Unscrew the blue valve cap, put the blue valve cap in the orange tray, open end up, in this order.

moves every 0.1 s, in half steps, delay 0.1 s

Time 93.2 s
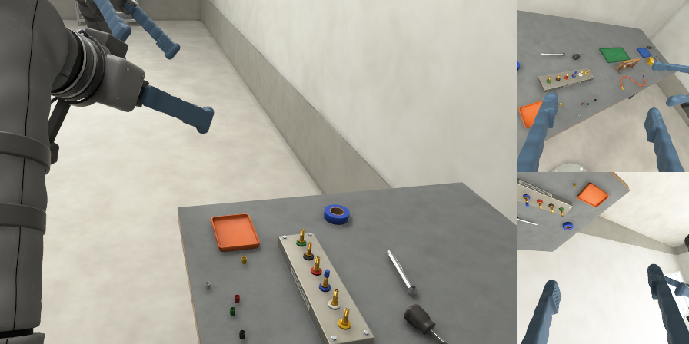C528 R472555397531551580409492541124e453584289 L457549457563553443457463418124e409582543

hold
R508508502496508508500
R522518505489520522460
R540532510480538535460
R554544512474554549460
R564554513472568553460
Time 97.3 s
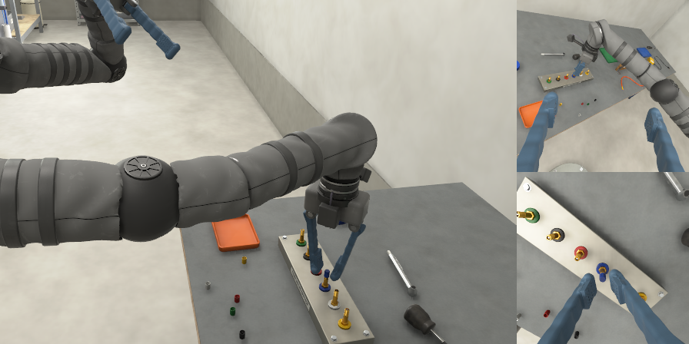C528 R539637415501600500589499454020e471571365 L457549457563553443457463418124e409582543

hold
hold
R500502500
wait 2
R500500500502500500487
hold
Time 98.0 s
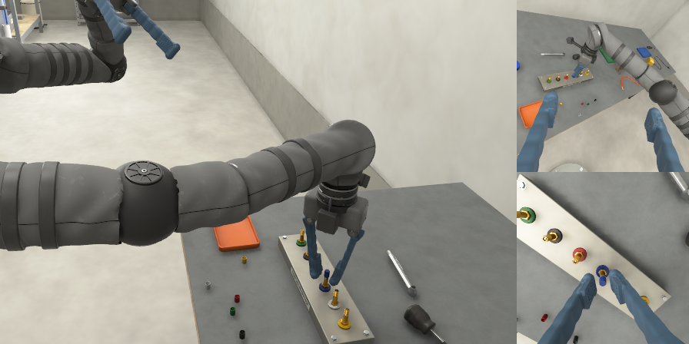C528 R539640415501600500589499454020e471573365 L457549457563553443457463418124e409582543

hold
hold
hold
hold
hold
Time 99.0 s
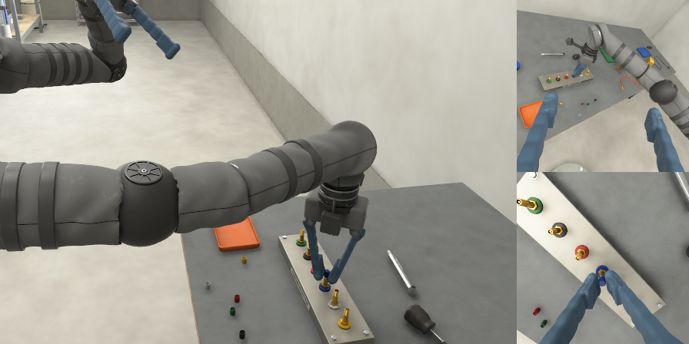C528 R539640414501600501596500473008e471572365 L457549456563553443457463418124e409582543

R506500500498352498500
R506500502498350498500
R506500502500350498500
R504500504500350498500
R504500504500350498500
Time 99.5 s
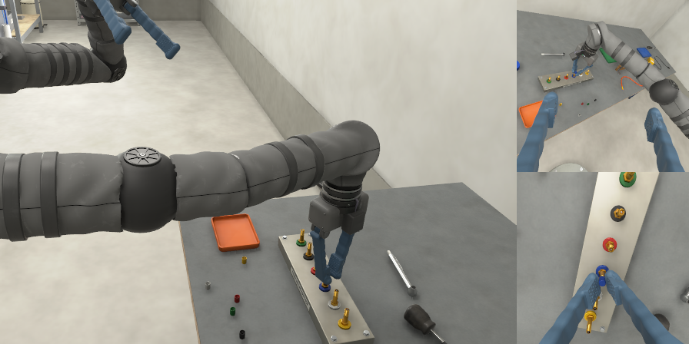C528 R540640415500600501573499569008e470570368 L457549457563553443457463418124e409582543

R502500504500348498500
R502500506500348498500
R500500506500350498500
R500500506500350498500
R498500504500350498500
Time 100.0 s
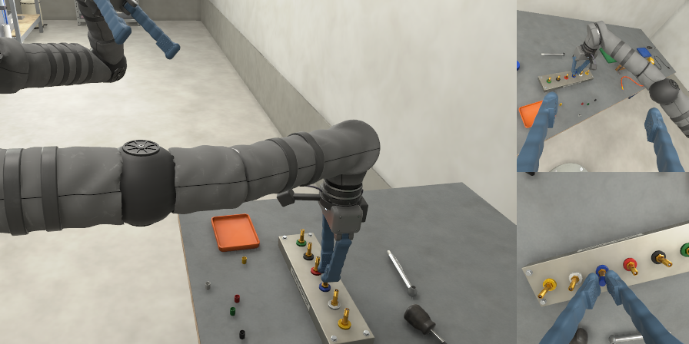C528 R540640416500600501475499597008e470569370 L457549457563553443457463418124e409582543

R498500504500350498500
R496500504500350500500
R496500502498350500500
R496500502498350498500
R496500500500348498500e505502484
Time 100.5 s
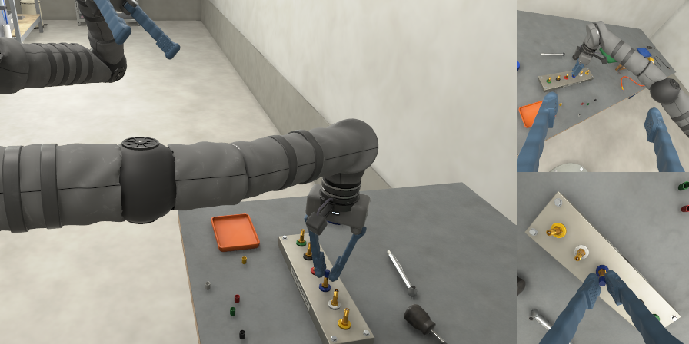C528 R540640416500600501407500536008e470568370 L457549457563553443457463418124e409582543

R496498500500348498500
R496498498500350500500
R496498498500350500500
R498496496498350500500
R498496496500350498500
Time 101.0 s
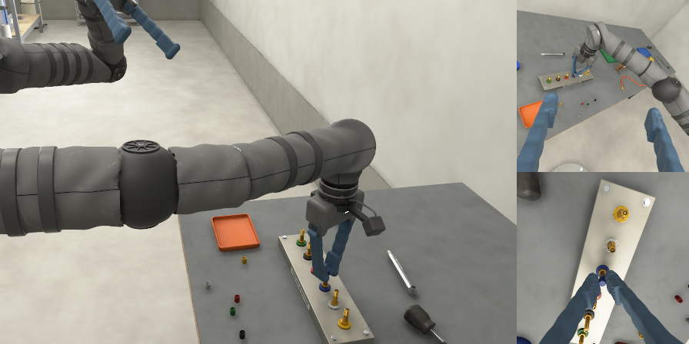C528 R539640416500600501423501436008e471567367 L457549456563553443457463418124e409582543

R498496496500374498500
R500496498500420498500
hold
hold
hold
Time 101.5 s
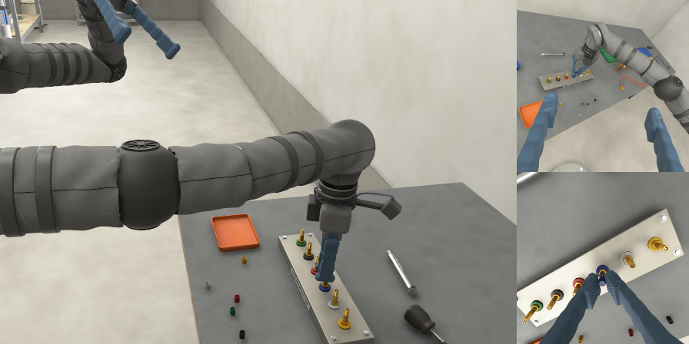C528 R538640416501600501490501401008e471566365 L457549457563553443457463418124e409582543

hold
R500496500500500500507
R500498500500510500500
R500498502500550500500
R502498504500598502500
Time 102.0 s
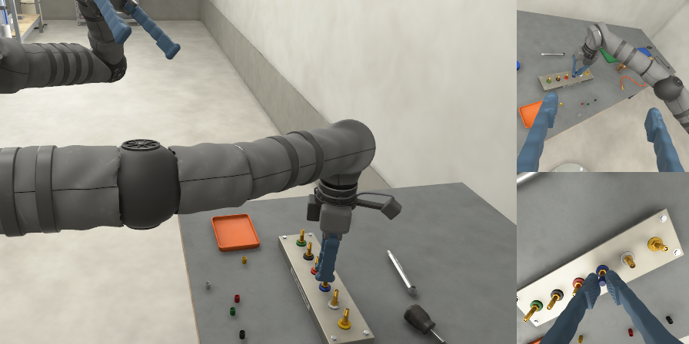C528 R538640415500600501489501401008e471566365 L457549457563553443457463418124e409582543

R502498504500634502500
R502500504500650502500
R504502502500656500500
R504500502500658500500
R506500502502658500500
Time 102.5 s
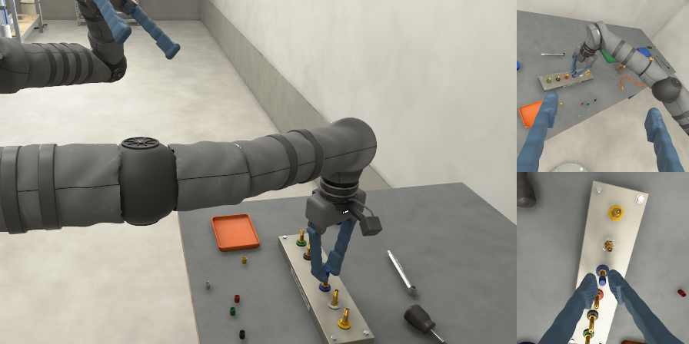C528 R539640416500600501412501452016e470567368 L457549456563553443457463418124e409582543

R506500500502656500500
R506500498500656502500
R506500498500656502500
R504500498500658502500
R504502496500658500500
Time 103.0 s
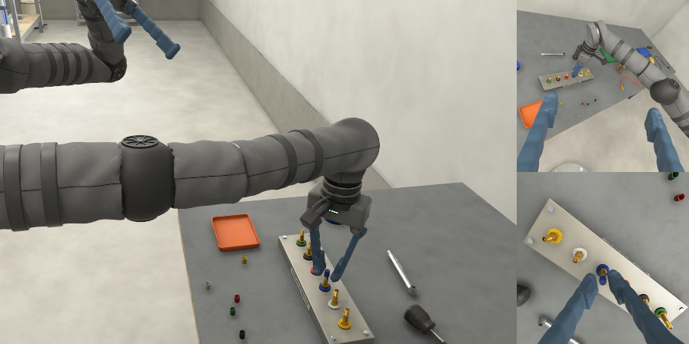C528 R540640416500600501418500557016e469568371 L457549457563553443457463418124e409582543

R504502494500658500500e502510492
R502502494500656500500e503512488
R500500494500656502500
R500500494500658502500
R498500496500658502500
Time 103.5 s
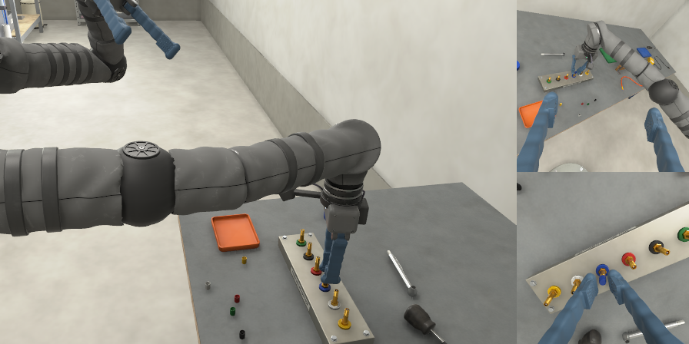C528 R540640415500600501514499599016e469569371 L457549456563553443457463418124e409582543

R496500496500658500500
R496500496500656500500
R494500496500656500500
R494500498502658502500
R494500500502658502500
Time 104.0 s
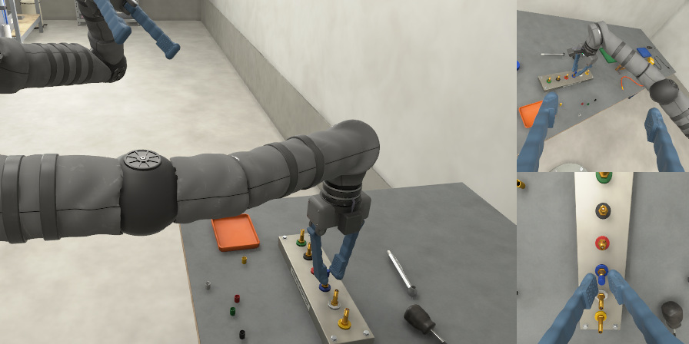C528 R540640414501600501595499532016e470570367 L457549457563553443457463418124e409582543

R494500500502658502500
R494500502500658502500
R494500504500658502500e498516500
R496500506500650502492
R496500504500608500500
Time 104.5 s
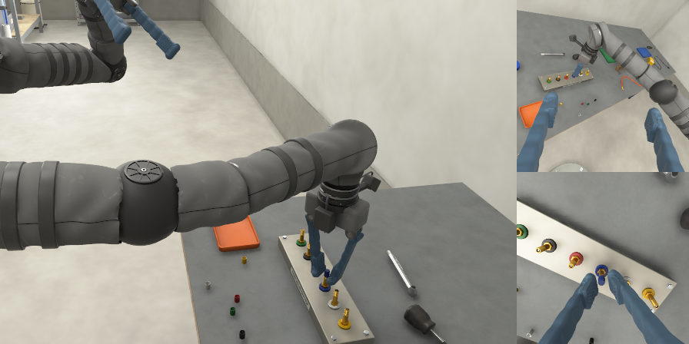C528 R539640415500600501570500429016e471572365 L457549457563553443457463418124e409582543

R500500502500554500500
R500500498500474500500
R502500496500410500500
R504500496500366498500
R504500496500348498500
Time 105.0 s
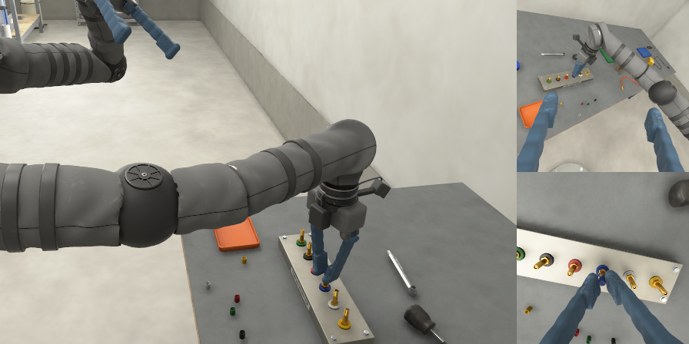C528 R539640415500600501566501425009e471573365 L457549457563553443457463418124e409582543

R506500496498342498500
R506500498498342498500
R506500498498342498500
R506500500498340498500
R506500502498340498500
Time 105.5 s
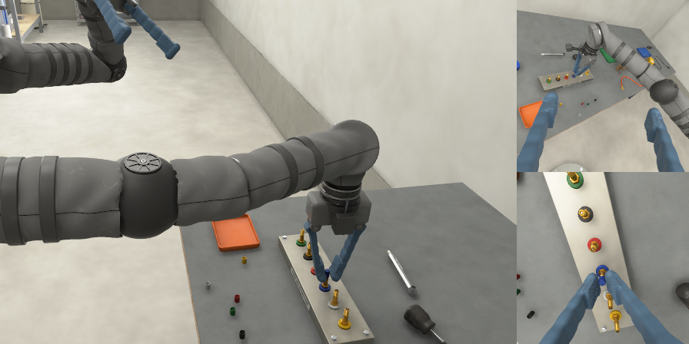C528 R539640414500600501597500525009e471571366 L457549457563553443457463418124e409582543

R506500502500340498500
R506500504500340498500
R504500504500340498500
R504500506500340498500
R502500506500340498500
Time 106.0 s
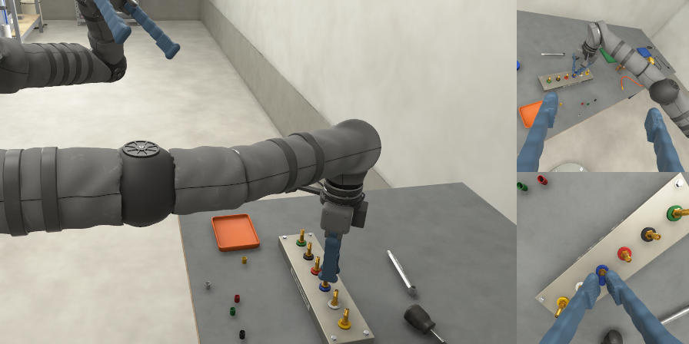C528 R540640415500600501519499598009e470569370 L457549457563553443457463418124e409582543

R500500506500340498500
R500500506500340496500
R498500504500340498500
R498500504500340498500
R496500504500342498500
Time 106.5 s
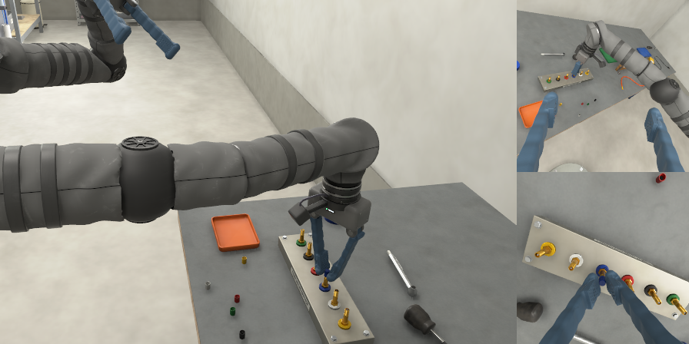C528 R540640416500600501419500559009e470568371 L457549456563553443457463418124e409582543

R496500502500340498500
R496500500500340498500e505500484
R496498500500340498500e505500486
R496498498500340500500
R496498498500340498500
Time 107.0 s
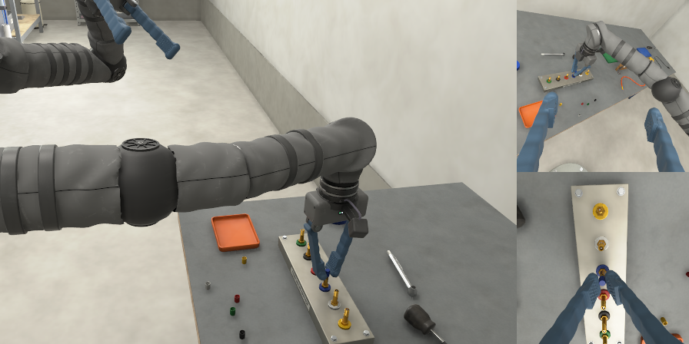C528 R539640416501600501412501453009e470567368 L457549457563553443457463418124e409582543

R498496496500340498500
R498496496500348498500
R498496496498390500500
hold
hold
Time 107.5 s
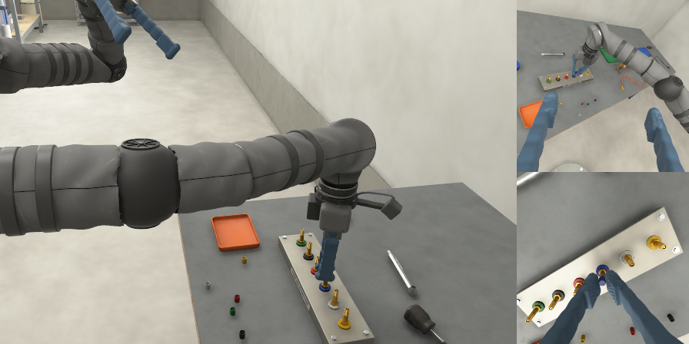C528 R538640415500600501486501401009e471566365 L457549457563553443457463418124e409582543

R500496500500494500500
hold
hold
hold
R500498500500502500507
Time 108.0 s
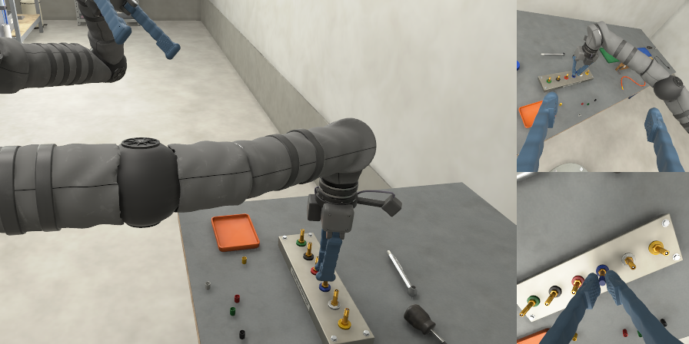C528 R538640415500600501496501400009e471566366 L457549457563553443457463418124e409582543

R500498500500510500500
R500500502500552500500
R502500504500598500500
R502500504500636500500
R502502506500652502500
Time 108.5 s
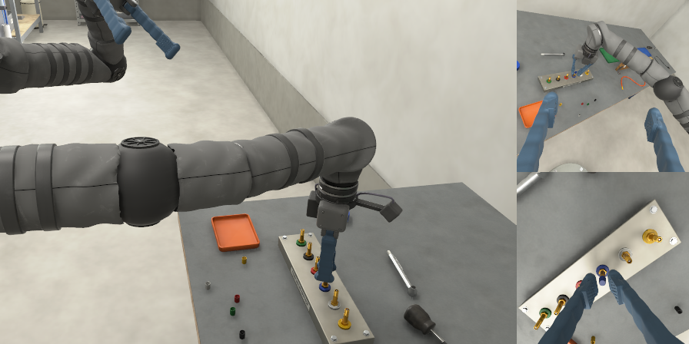C528 R539639416501600501465501406016e471566366 L457549456563553443457463418124e409582543

R504502504502658502500
R504502502502658500500
R506502502500658500500
R506500500500658500500
R506500500500660502500
